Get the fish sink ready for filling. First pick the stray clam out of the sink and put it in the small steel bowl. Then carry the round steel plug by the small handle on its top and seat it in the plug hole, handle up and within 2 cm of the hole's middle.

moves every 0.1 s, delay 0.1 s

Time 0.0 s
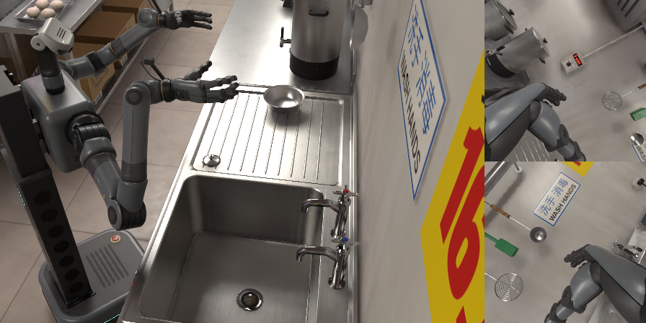C542 R482685546579486559560502420096t517487622i529606624m506607625r482607621e414766492 L453707678551482416414491450096t517513622i529394624m506393625r482393621e341773712

hold
R503504499500501502500t500506502i499494501m500494500r501494500
R508512499499502505500t500511502i499489501m500488500r501488500
R514522498498502509500t500512501i499489501m500488500r501489500
R520533496497504514500t500511500i499488500m500488500r501489500
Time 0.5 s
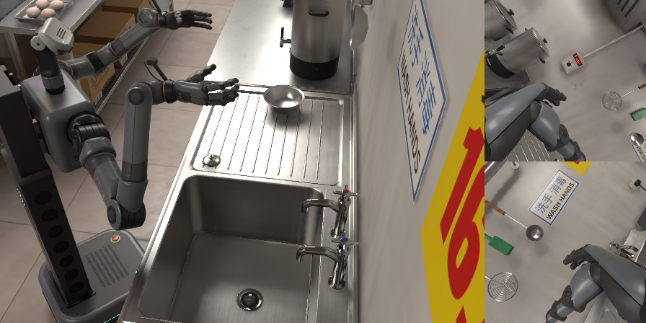C542 R484688545581491558558504419085t517496624i528597625m506598625r483598621e413766492 L453707678551482416414491450096t517513622i529394624m506393625r482393621e341773712

R524540495497505517500t500510500i499488500m500488500r501488500
R525544495498506518500t500511500i499490500m500489500r501489500
R524546495498506518500t500507500i500498500m500498500r501494500
R523548495498505518500t501520498i499491499m500496499r500497500
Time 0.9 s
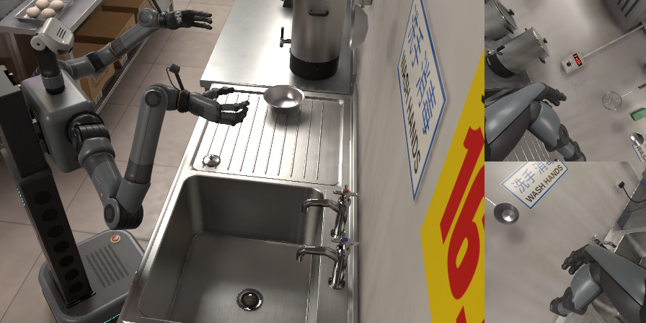C542 R494707543585514552550515415058t517509624i527583625m506584625r484584621e412765491 L453707678551482416414491450096t517513622i529394624m506393625r482393621e341773712

R522548494498505518500t500501500i500498500m500498500
R522549494498505518500t500508499i499493500m500494500
R520549494498505517500t499493500i500503500m500499500
R519549494498505517500
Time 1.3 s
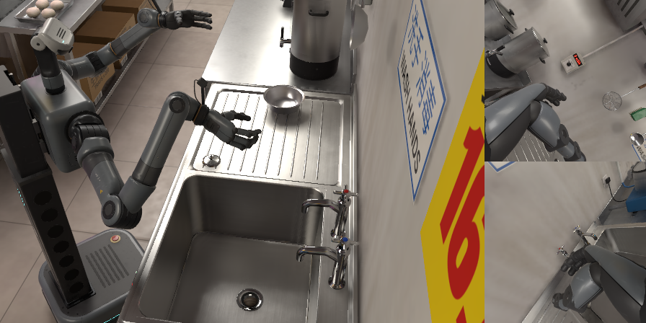C542 R504729540581537545538524411044t517518623i526578625m506580624r484582621e411762490 L453707678551482416414491450096t517513622i529394624m506393625r482393621e341773712

R518550493498505518500
R517551492498504518500i500501500
R515551491498504517500
R514551491498503517500
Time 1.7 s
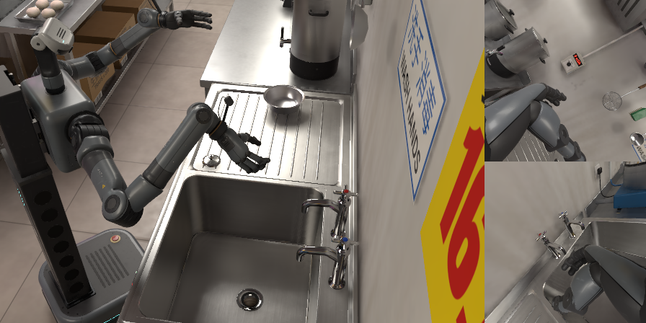C542 R511752537572558538525530408053t516512623i527582625m506581624r484582621e412759490 L453707678551482416414491450096t517513622i529394624m506393625r482393621e341773712

R513551490498503518500
R512551490498503518500
R511551489496504518500
R510551487495504518500
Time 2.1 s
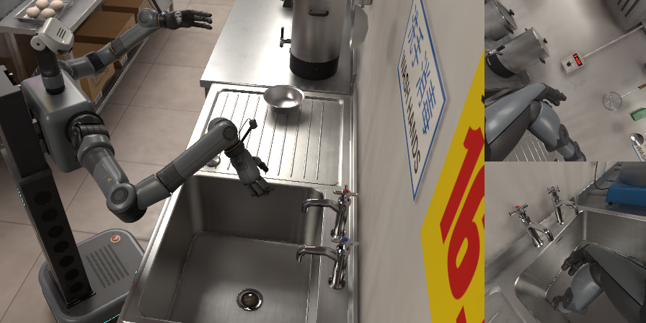C542 R516775532555577533512532406053t516512623i527582625m506581624r484582621e416755492 L453707678551482416414491450096t517513622i529394624m506393625r482393621e341772712

R508550485494504517500e516491510
R506548483492504517500e518496512
R503547480490503516500e518503514
R501545477488502515500e517509514
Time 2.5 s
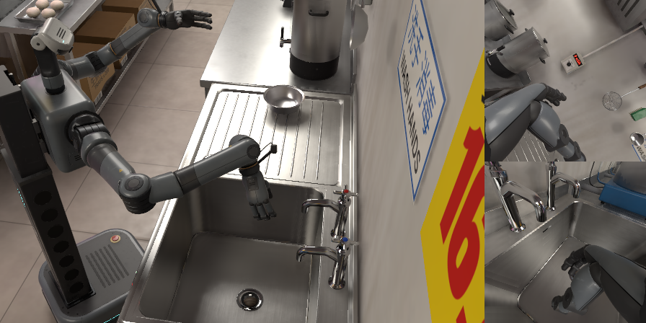C542 R519797525535591521499523403053t516512623i527582625m506581624r484582621e423751496 L453707678551482416414491450096t517513622i529394624m506393625r482393621e341772712

R497544473487501514500
R493542469487498513500
R488540466488495511500
R485537463490492509500
